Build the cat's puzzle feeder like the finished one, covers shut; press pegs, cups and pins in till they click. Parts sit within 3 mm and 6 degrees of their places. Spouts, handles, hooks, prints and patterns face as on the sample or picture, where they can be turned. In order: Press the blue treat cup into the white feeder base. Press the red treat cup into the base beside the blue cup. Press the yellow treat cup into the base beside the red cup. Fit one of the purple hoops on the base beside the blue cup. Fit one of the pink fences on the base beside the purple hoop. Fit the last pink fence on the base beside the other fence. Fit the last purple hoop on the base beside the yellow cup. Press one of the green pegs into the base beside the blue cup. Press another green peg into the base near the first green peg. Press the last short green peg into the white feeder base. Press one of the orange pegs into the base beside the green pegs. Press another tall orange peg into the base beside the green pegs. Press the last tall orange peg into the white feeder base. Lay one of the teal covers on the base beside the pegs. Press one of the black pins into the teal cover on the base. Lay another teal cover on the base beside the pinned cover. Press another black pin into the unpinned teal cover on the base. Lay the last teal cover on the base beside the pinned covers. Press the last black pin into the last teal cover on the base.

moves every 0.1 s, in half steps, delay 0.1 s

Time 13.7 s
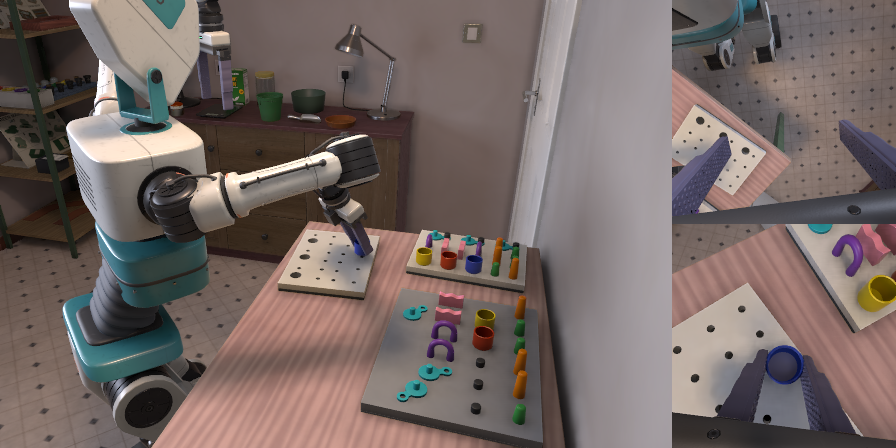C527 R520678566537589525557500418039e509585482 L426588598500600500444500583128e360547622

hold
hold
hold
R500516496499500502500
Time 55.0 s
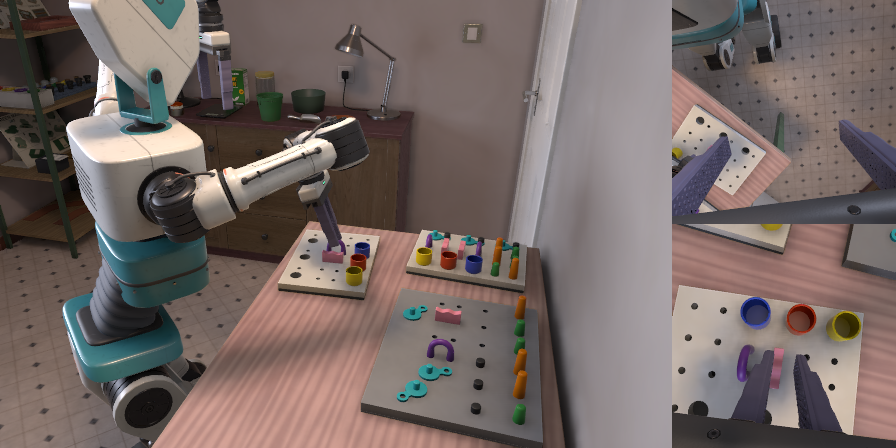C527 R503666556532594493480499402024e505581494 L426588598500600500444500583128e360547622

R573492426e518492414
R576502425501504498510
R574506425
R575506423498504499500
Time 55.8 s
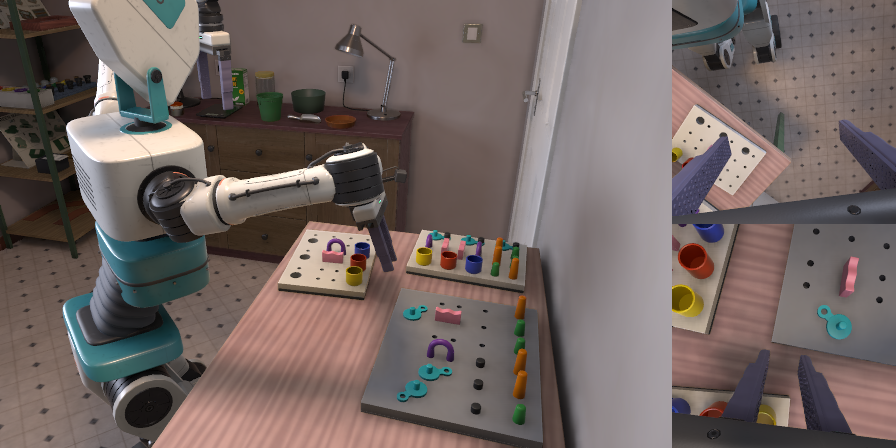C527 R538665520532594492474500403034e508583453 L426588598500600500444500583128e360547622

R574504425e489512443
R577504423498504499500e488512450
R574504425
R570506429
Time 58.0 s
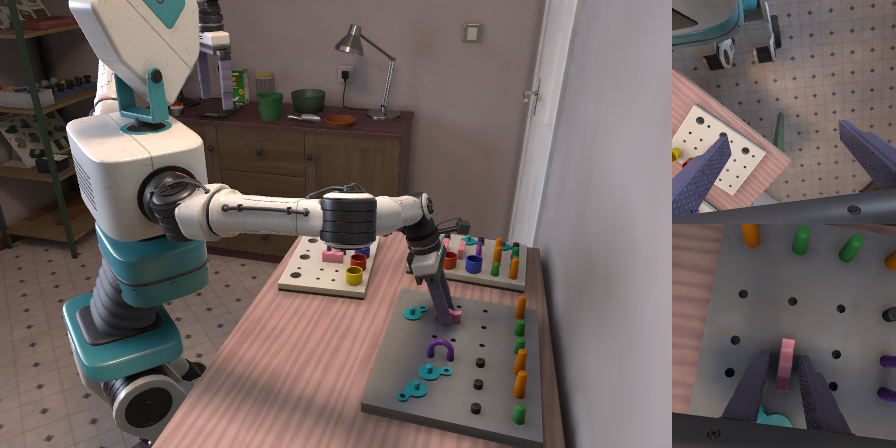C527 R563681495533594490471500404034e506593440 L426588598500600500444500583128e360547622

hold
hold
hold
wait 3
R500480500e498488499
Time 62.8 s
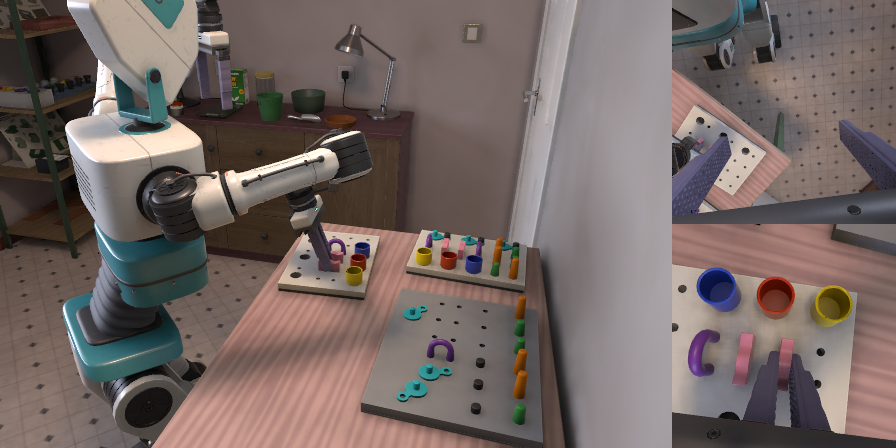C527 R498681548533594493480500402012e507587492 L426588598500600500444500583128e360547622

R500504500500500500512
R500502500
hold
hold
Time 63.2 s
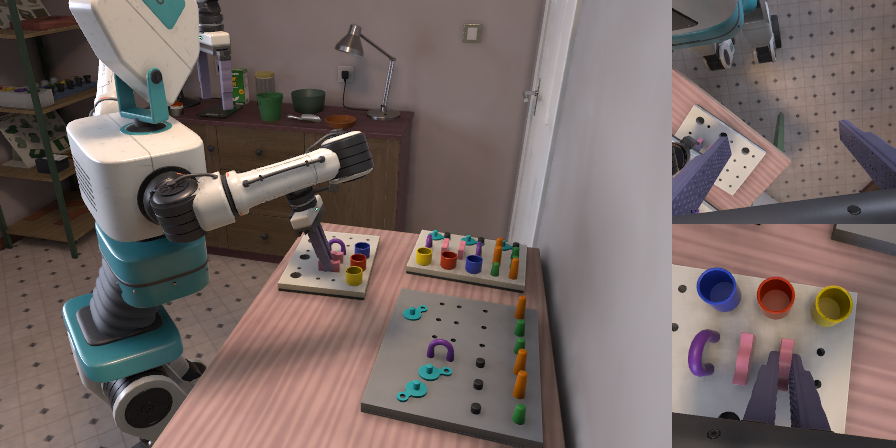C527 R498681548533594493480500402022e507586492 L426588598500600500444500583128e360547622

R500496500
R498480499499500502500
R499458497e496470488
R506432492499500502500
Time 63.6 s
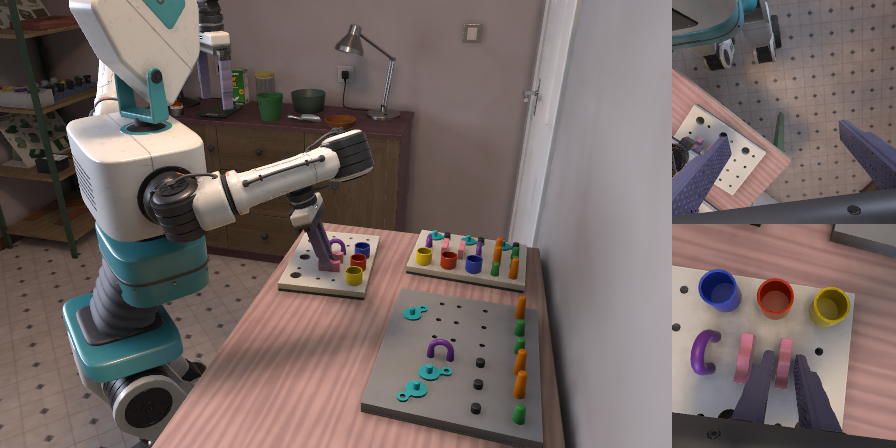C527 R498677548532594493480500402024e507584491 L426588598500600500444500583128e360547622

R513418479
R531440452
R549470427500502500500
R558492416500504500500
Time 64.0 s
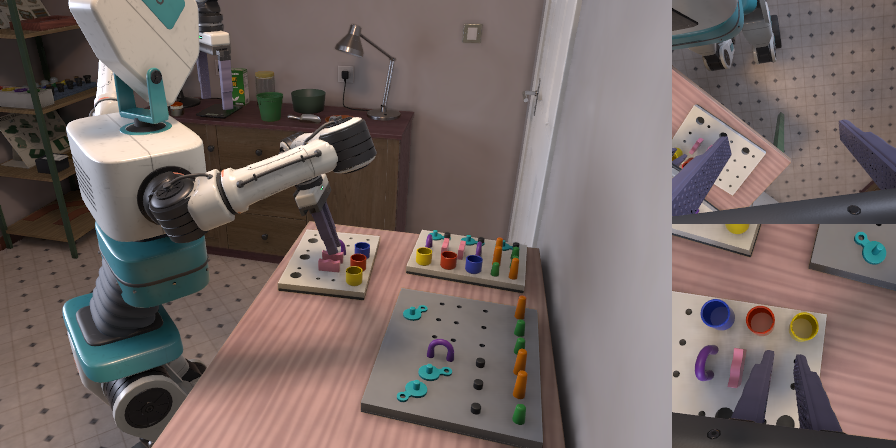C527 R503664540532594493480499402024e507577481 L426588598500600500444500583128e360547622

R560502412501504498510e503504398
R558506411e496508399
R558504411498504499500e491516401
R560504412e485522401
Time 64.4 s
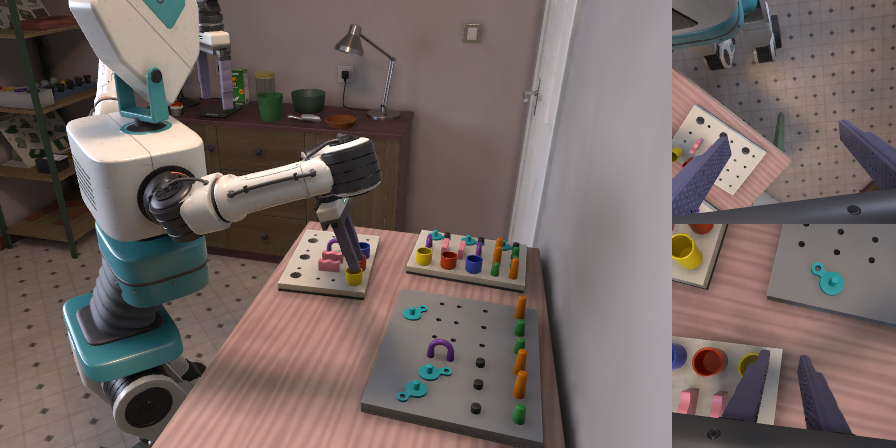C527 R516664521532594493478501403034e508579458 L426588598500600500444500583128e360547622

R560504412498502499500e478524407
R559504414499504497500e473526409
R559506414e468528415
R559506414498504499500e466542419
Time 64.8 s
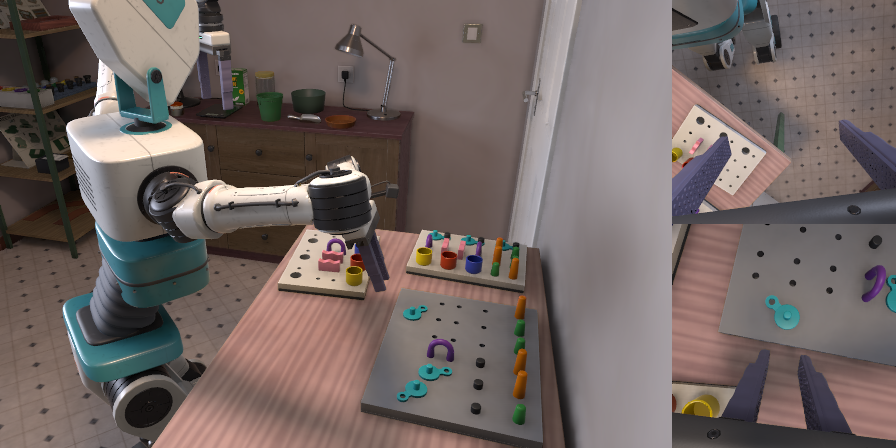C527 R530665499532594492475500403034e501586431 L426588598500600500444500583128e360547622

R560504412
R561504410498504499500
R560502412
R559502414499504497500
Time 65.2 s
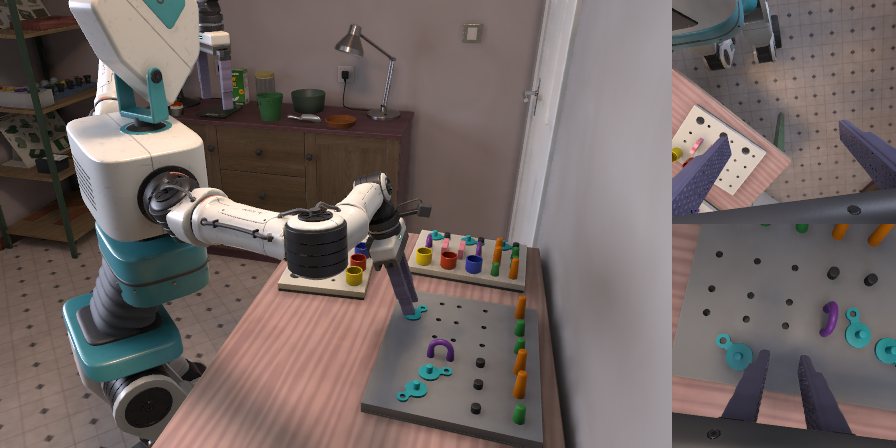C527 R542666482532594491473500404034e495593420 L426588598500600500444500583128e360547622

R555504419
R544504436
R529502456
R515500480
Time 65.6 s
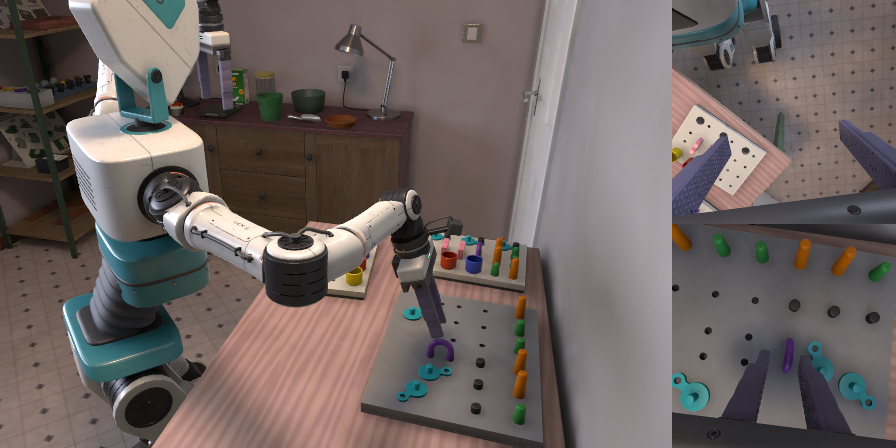C527 R553667465532594491472500404034e487599411 L426588598500600500444500583128e360547622

R504500495
R500500500500502500500
hold
R499502502
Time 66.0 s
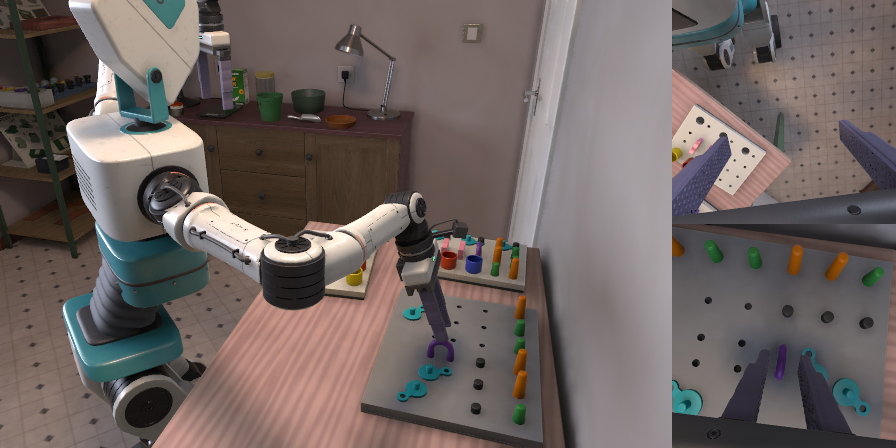C527 R554667464532594490471500404034e487599411 L426588598500600500444500583128e360547622

R501514503
R503524503
R501530503
R499530502
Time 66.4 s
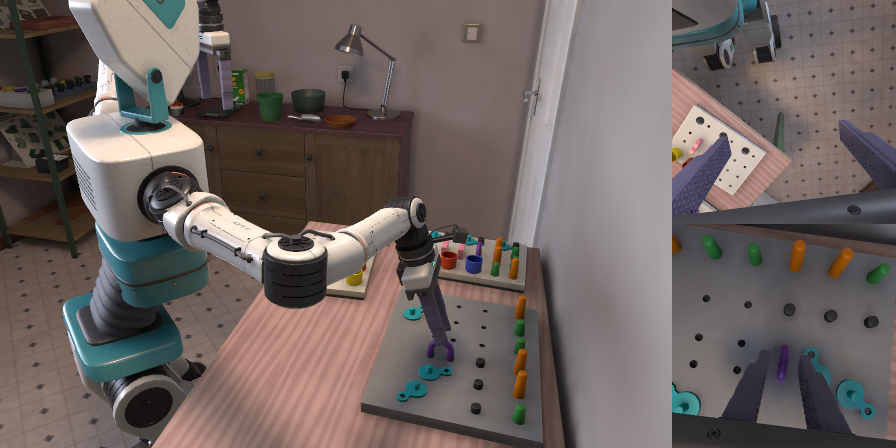C527 R554671465532594490471500404034e487599411 L426588598500600500444500583128e360547622

R500528500
R500522500
R500512500
hold
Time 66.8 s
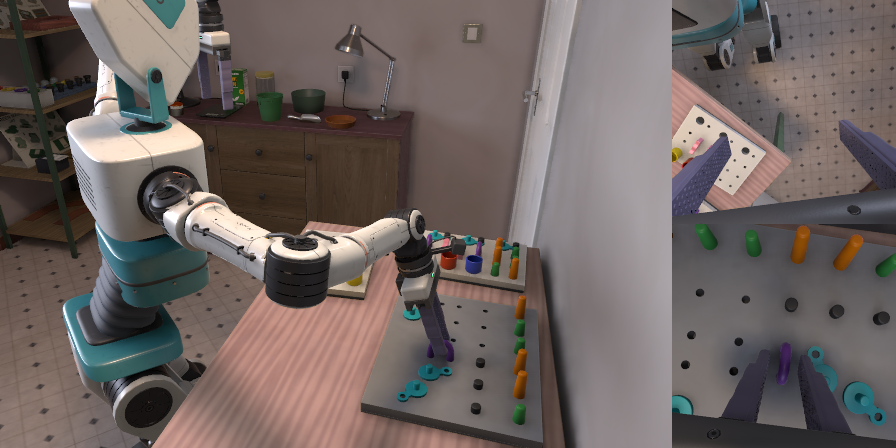C527 R554676465532594490471500404034e488600412 L426588598500600500444500583128e360547622

hold
R500500500500500500466
hold
hold
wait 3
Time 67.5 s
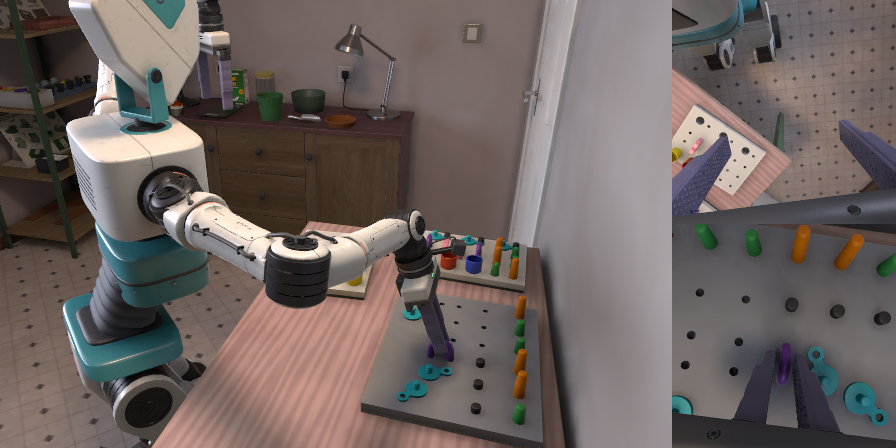C527 R554676465532594490471500404012e488600412 L426588598500600500444500583128e360547622

hold
hold
R500480500
R500456500
R499430502
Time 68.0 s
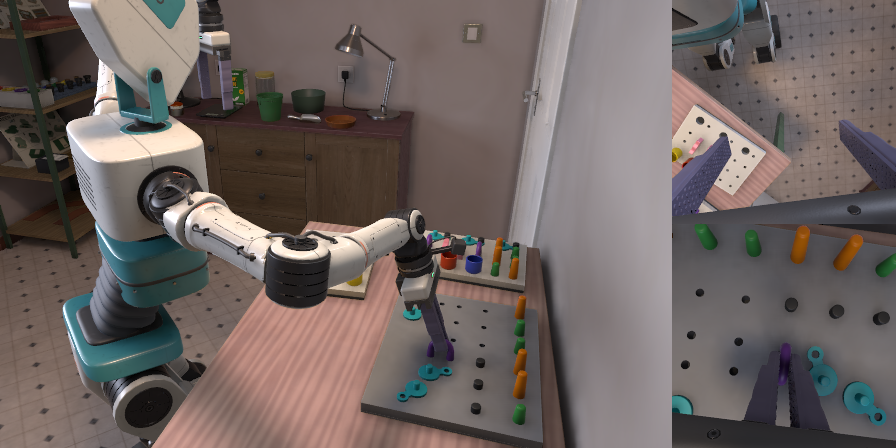C527 R554675465532594490471500404011e488600412 L426588598500600500444500583128e360547622

R494412508
R474422531
R456444555498498499500
R443472572498496499500
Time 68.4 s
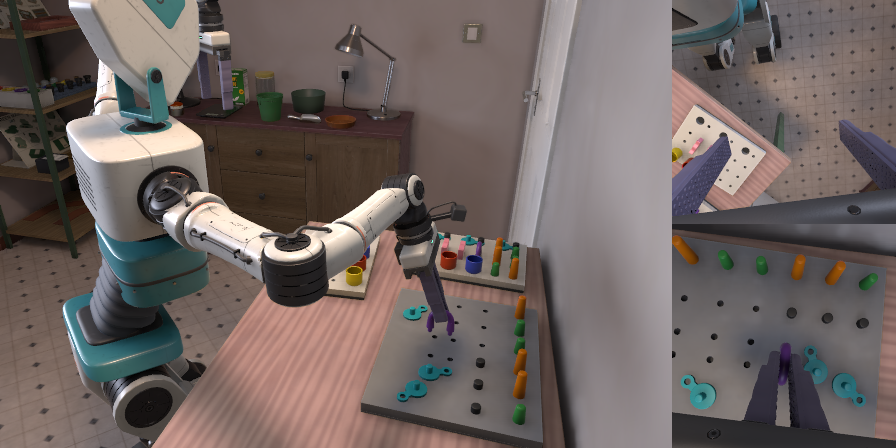C527 R552658468532594491471501404011e488598412 L426588598500600500444500583128e360547622

R435492579
R434500581501498503500e531468541
R434502581501496503500
R434500583
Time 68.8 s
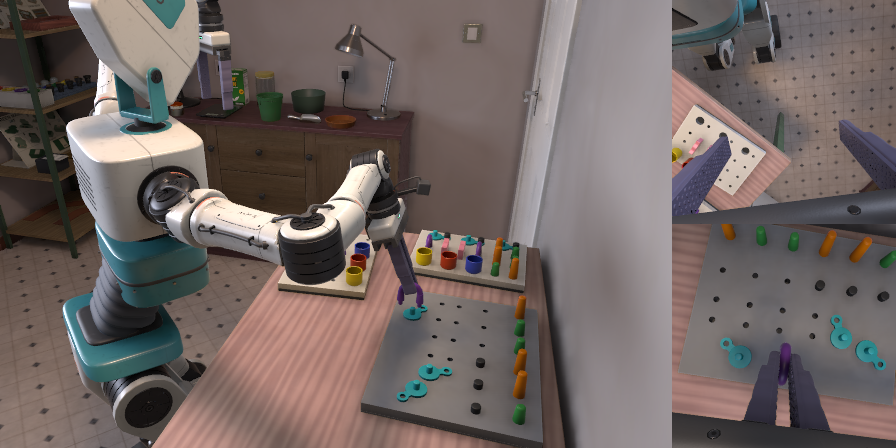C527 R538654485533594490473500404011e494592419 L426588598500600500444500583128e360547622

R434502583502496501500
R434502581
R434500581502496501500e531466582
R434500583e528466594
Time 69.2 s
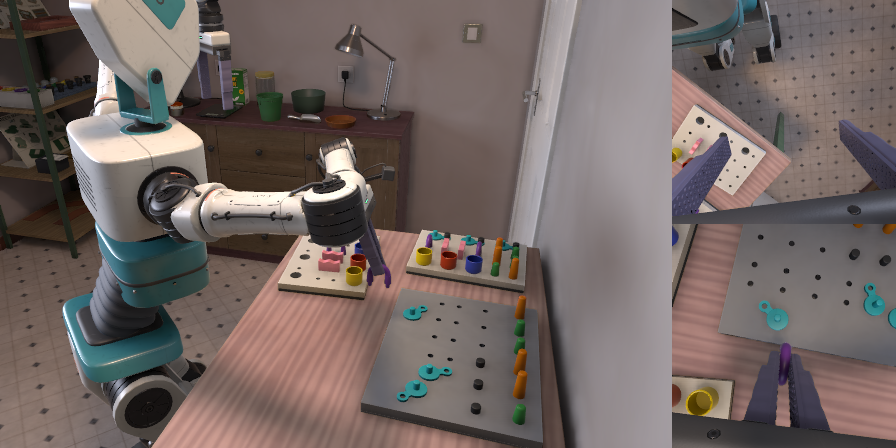C527 R523654503534594491475500403011e502586434 L426588598500600500444500583128e360547622

R434500583500496500500e524470599
R434500581e517474600
R434502581501496503500e509480603
R435510579501496503500e503488603
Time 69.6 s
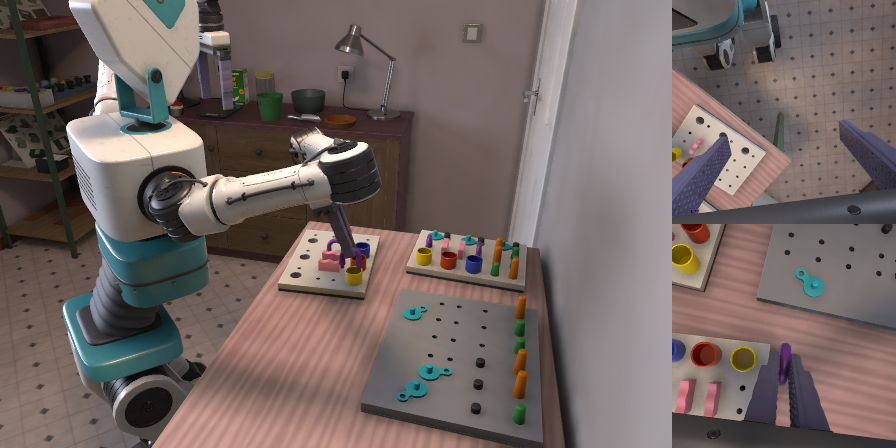C527 R509654521534594492477500403011e507578456 L426588598500600500444500583128e360547622

R442524573502496501500e499498597
R460552551
R479574524
R494566508
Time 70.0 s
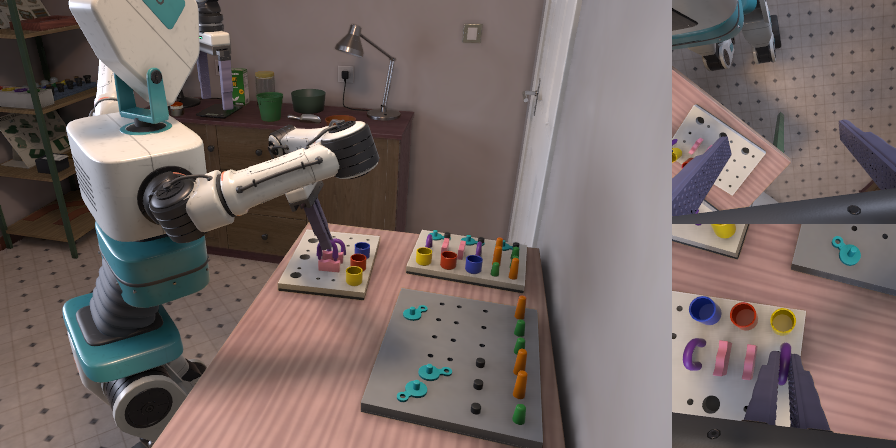C527 R496663537534594493480499402011e508581479 L426588598500600500444500583128e360547622

R499546502
R500522500
R501506498
hold
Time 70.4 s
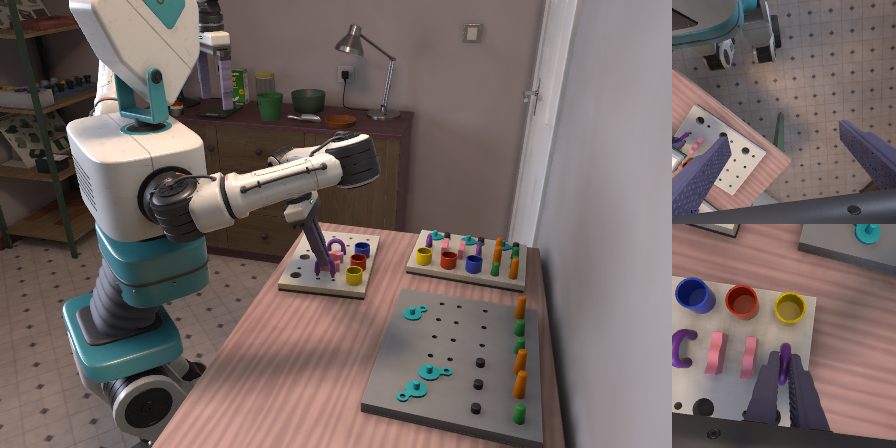C527 R496671537534594493480500402011e509584480 L426588598500600500444500583128e360547622

hold
R502506501
R501514503
R501518503
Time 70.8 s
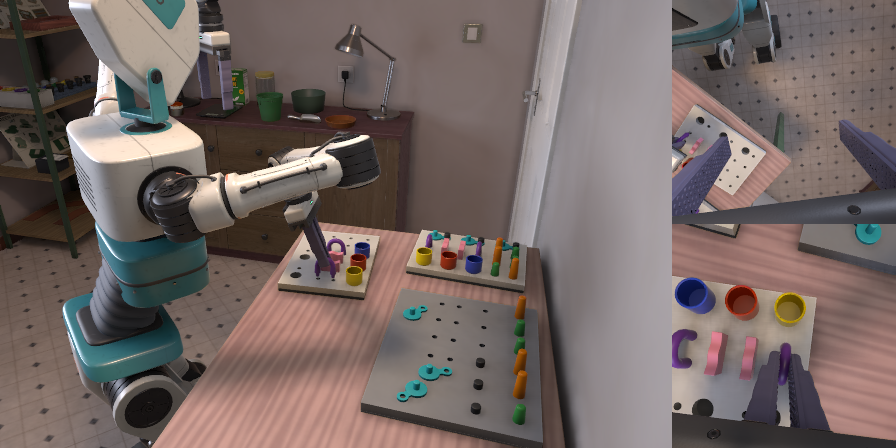C527 R496672537534594493480500402011e509585480 L426588598500600500444500583128e360547622

R500516500
R500510500
hold
hold
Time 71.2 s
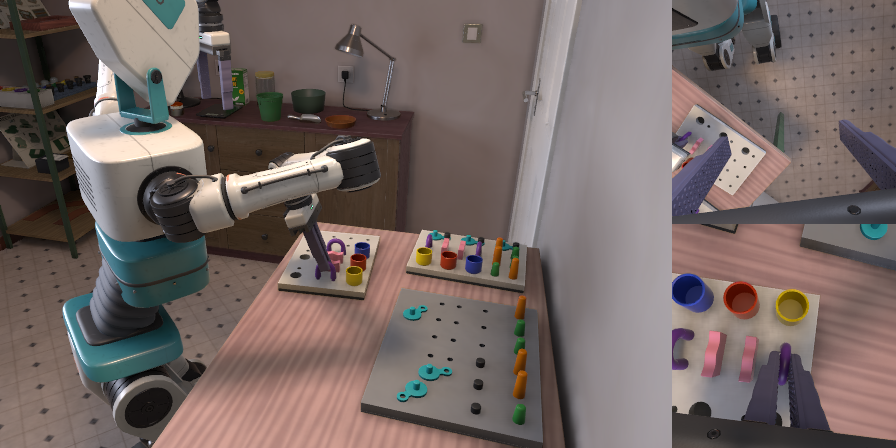C527 R496675538534594493480500402011e510586481 L426588598500600500444500583128e360547622

R500518496499500502500
R499532493498500504500
R499526493
hold
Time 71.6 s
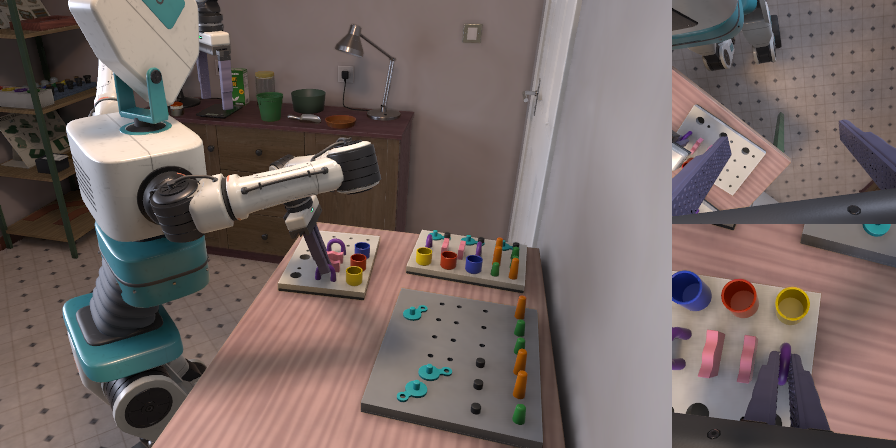C527 R496676537534594494480501402011e510588481 L426588598500600500444500583128e360547622

hold
hold
R499512497
R501504498497500501513
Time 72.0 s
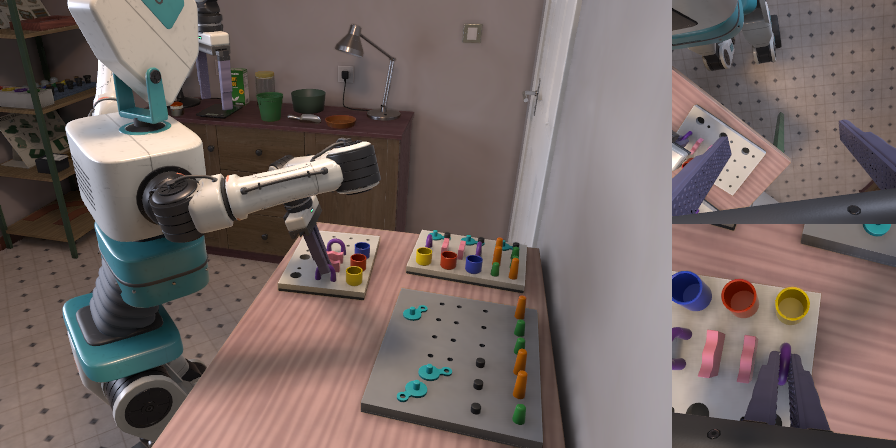C527 R496676538533594494480501402011e510588481 L426588598500600500444500583128e360547622

R500502500
hold
hold
R498496499
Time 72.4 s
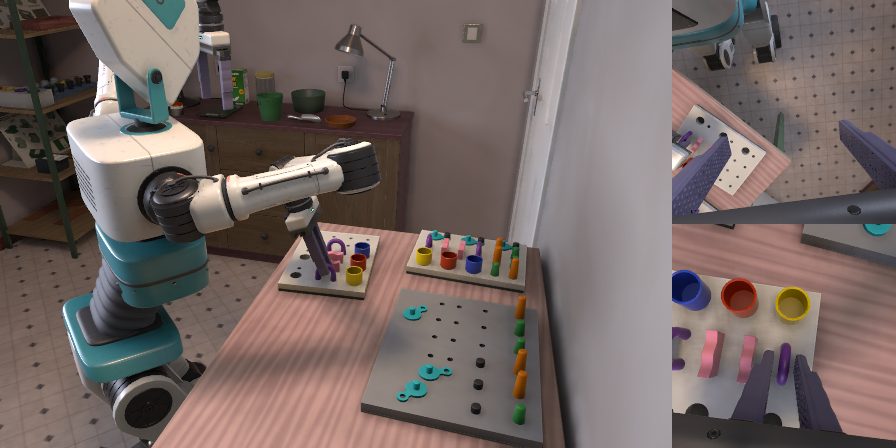C527 R496677538533594493480500402024e510588481 L426588598500600500444500583128e360547622

R499480497499500502500e498484495
R504460495e497474486
R522444488499498502500e498468462
R545438475500494500500
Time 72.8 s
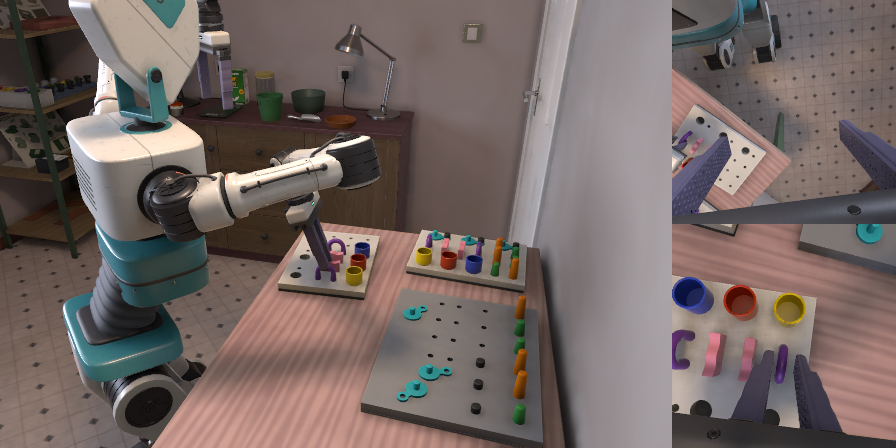C527 R497671537532594493480499402024e509585480 L426588598500600500444500583128e360547622

R570460462499492497500
R586488453500490496516
R595502453500488496500
R595504453500488496500
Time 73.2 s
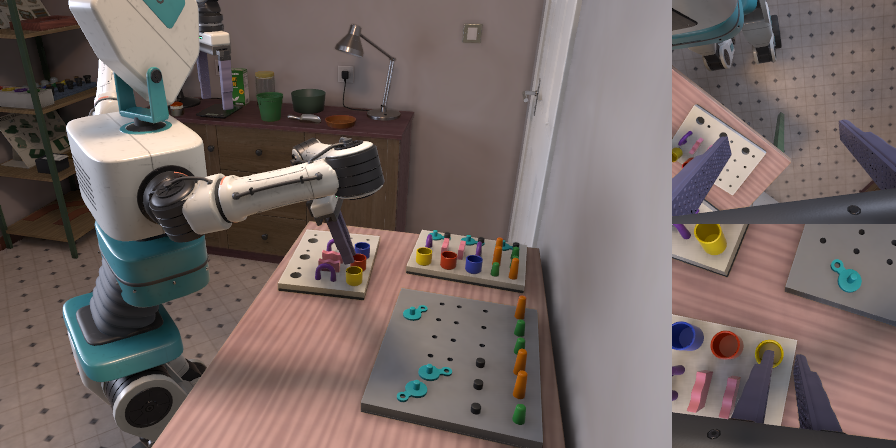C527 R513664528534594495487500401024e509582463 L426588598500600500444500583128e360547622

R593504452500488496500e488510424
R593504452500488496500
R595502453500488496500
R593504452500488496500
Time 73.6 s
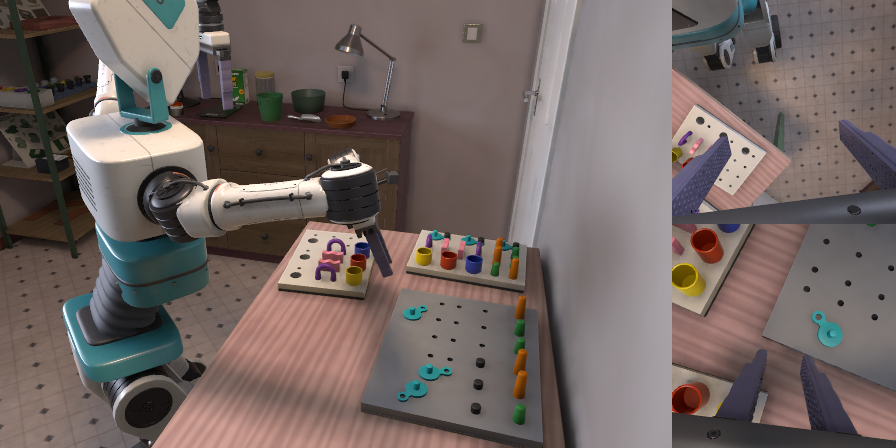C527 R536664516537593499498500400040e506586443 L426588598500600500444500583128e360547622

R593504452500488496500
R595504453500488496500
R594502454500488494500e488508471
R593502454500488494500
